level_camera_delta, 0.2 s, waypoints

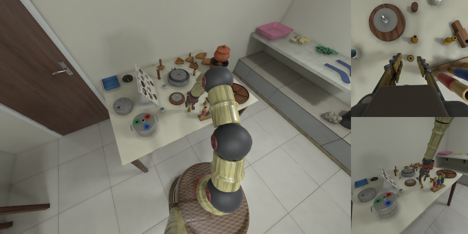R 134 917 712, -3 93 36, 100 0 8, 46. Camera 1826, 0 85 53, 100 0 0

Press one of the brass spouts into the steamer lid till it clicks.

R503517501501500500500
